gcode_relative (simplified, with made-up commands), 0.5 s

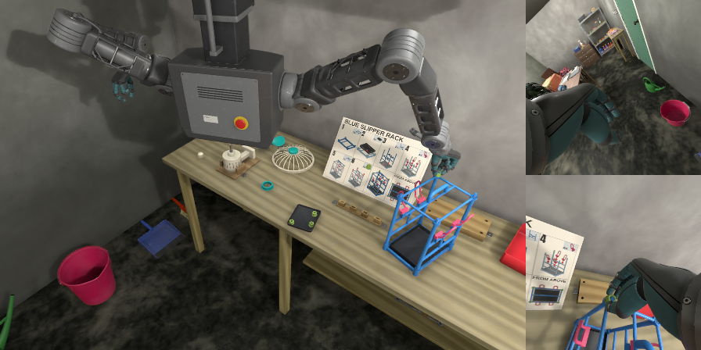R 131 -718 293, 0 1 -100, 65 -76 0, 11, tips 15 35 123, 24 59 125, 6 62 125, -11 42 56. L 113 523 453, -1 1 -100, 95 -30 -1, 26, tips 15 -26 124, 24 -68 126, 6 -67 125, -10 -40 66. Base. Camera -968 -420 1078, 74 25 -63, 29 -96 -3

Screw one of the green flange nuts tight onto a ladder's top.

T1 G91 G1 X-1.3 Y0.4 Z-0.1 A-0.6 B0.1 C-10.1 S0.0
T1 M100 (thumb) -0.9 -4.6 1.6
T1 M100 (middle) 0.1 1.1 1.0
T1 M100 (ring) 0.0 1.0 -0.9
T2 G91 G1 X0.0 Y0.0 Z0.0 A0.0 B0.0 C0.0 S26.8
